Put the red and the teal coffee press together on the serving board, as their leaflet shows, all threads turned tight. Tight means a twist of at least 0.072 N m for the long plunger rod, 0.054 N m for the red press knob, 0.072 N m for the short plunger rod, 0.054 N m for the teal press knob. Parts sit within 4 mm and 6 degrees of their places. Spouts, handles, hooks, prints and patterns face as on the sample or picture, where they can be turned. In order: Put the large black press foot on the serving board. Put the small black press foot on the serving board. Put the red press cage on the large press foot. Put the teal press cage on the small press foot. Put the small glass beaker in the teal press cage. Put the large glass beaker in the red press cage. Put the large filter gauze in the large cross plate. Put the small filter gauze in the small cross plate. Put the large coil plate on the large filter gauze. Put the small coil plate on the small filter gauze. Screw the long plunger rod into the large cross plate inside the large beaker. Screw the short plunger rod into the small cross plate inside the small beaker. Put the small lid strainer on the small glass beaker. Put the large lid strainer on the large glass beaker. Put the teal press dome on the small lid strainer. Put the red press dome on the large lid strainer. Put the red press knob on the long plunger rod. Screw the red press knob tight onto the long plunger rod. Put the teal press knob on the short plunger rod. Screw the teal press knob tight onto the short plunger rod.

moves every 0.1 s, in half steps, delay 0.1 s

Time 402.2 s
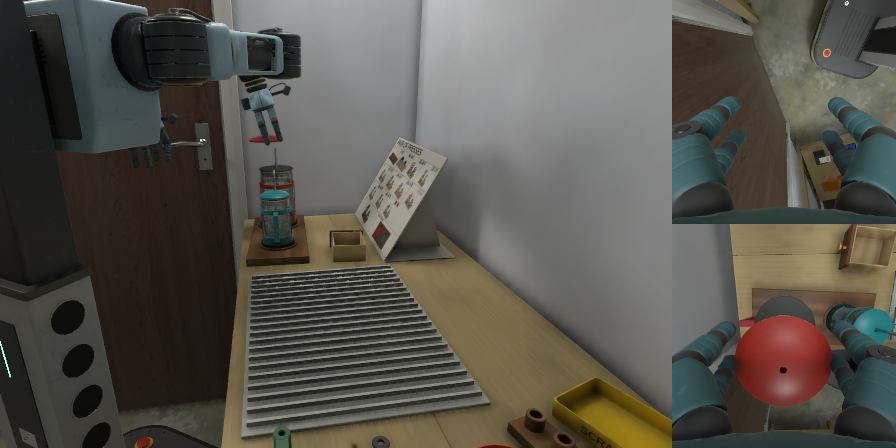C518 R456538565526597503515500401087t519448632i519552631m481554631r481445630e472487492 L373551549500600500482500402080t519548631i519452631m481452631r481548631e297493541

Rm500467499
Rr500535500
Rr500535499
Rm500466499r500536499
R503498494
Rr500537499
Rm500465499
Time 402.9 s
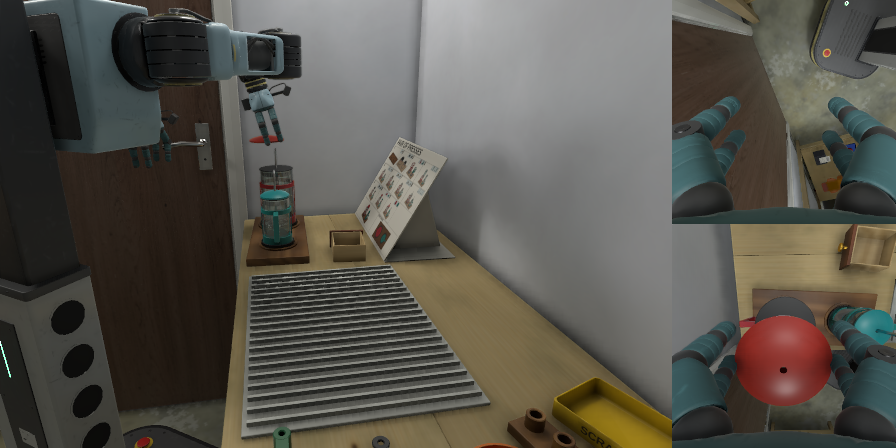C518 R456538565526597504515500401087t519448632i519552631m481554631r481445631e472488491 L373552549500600500482500402080t519548631i519452631m481452631r481548631e297493541

Rr500538499
Rm500464499
Rr500539498
R503500496r500539498
R512504498m500463499
R522512499m500462498r500540497
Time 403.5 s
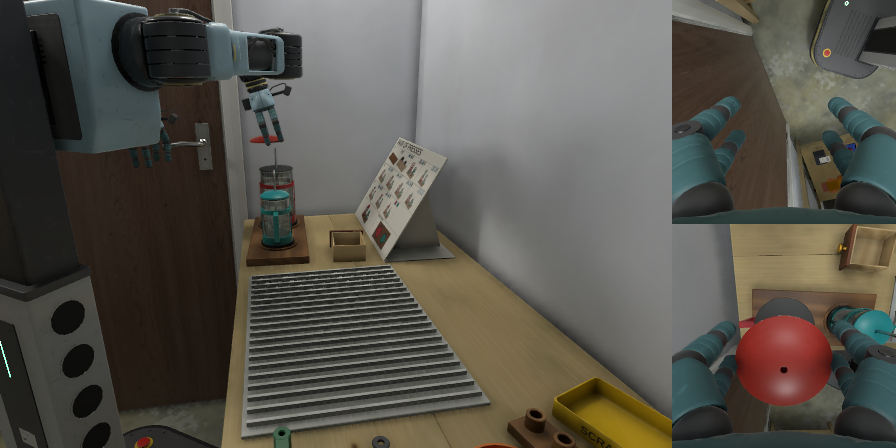C518 R457538564526597504515500401087t519448632i519552631m481554631r481446631e472488491 L373552549500600500482500402080t519548631i519452631m481452631r481548631e297493541

R527518499
R527520499498498501500r500541497
R520520499m500461498
R512520498
